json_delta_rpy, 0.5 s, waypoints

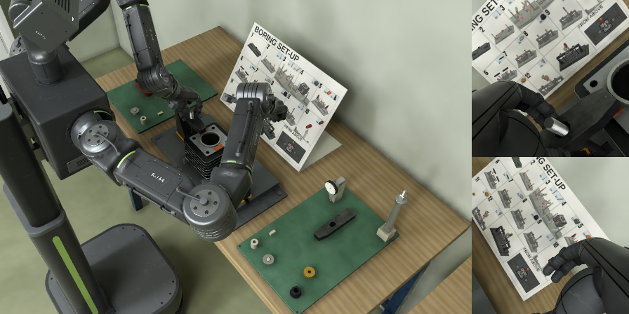R 472 -306 259, 0 0 -100, 94 34 0, 44, tips 12 11 105, 20 68 106, 6 68 105, -8 34 55, -18 33 50. L 388 -53 147, -3 -2 -100, -100 0 3, 27, tips 12 -19 104, 20 -59 105, 6 -59 105, -8 -36 47, -18 -35 43. Base. Camera -137 -958 1162, 40 51 -76, 79 -61 0

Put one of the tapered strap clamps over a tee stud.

{"right": {"position": {"x": -0.3, "y": 0.0, "z": 0.2}, "thumb": {"thumb_x": 0.1, "thumb_y": -0.3, "thumb_z": 0.0}, "index": {"index_x": 0.0, "index_y": 0.2, "index_z": 0.0}, "middle": {"middle_x": 0.0, "middle_y": 0.1, "middle_z": 0.0}, "ring": {"ring_x": 0.0, "ring_y": -0.2, "ring_z": -0.5}, "little": {"little_x": -0.3, "little_y": 0.0, "little_z": -0.6}}, "left": {"position": {"x": -0.6, "y": 0.2, "z": -1.6}, "rotation": {"roll": 0.1, "pitch": 0.1, "yaw": 0.5}, "grip": 0.41, "thumb": {"thumb_x": -0.1, "thumb_y": 4.1, "thumb_z": 0.2}, "index": {"index_x": 0.0, "index_y": -4.0, "index_z": 0.1}, "middle": {"middle_x": 0.1, "middle_y": -4.0, "middle_z": 0.1}, "ring": {"ring_x": -0.1, "ring_y": 0.3, "ring_z": 0.2}, "little": {"little_x": 0.3, "little_y": 0.0, "little_z": 0.0}}, "base": {"forward": 0.0, "left": 0.1, "turn_left": 0.0}}
